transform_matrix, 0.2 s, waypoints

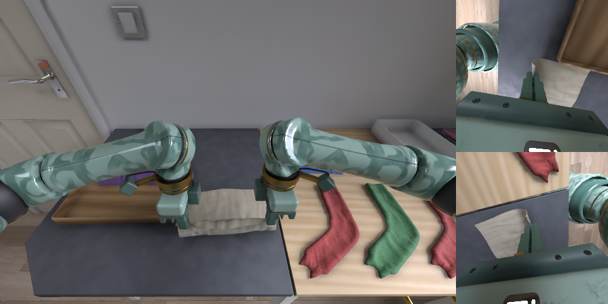R 409 -101 96, -13 0 -99, -99 -1 13, 2. L 401 102 93, -15 0 -99, 99 0 -15, 2. Base. Head 0 42. Camera 192 0 501, 74 0 -67, 0 -100 0
right matrix: 0.012 -0.992 -0.127 0.409 -1.000 -0.012 0.001 -0.101 -0.003 0.127 -0.992 0.096; gripper: 0.002
left matrix: 0.005 0.988 -0.152 0.401 1.000 -0.004 0.002 0.102 0.001 -0.152 -0.988 0.093; gripper: 0.002
base: 0.000 0.000 0.000
head: -0.002 0.733

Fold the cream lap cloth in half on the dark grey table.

right matrix: 0.012 -0.988 -0.153 0.425 -1.000 -0.012 0.001 -0.101 -0.003 0.153 -0.988 0.099; gripper: 0.000
left matrix: 0.005 0.984 -0.178 0.418 1.000 -0.004 0.002 0.102 0.001 -0.178 -0.984 0.097; gripper: 0.004
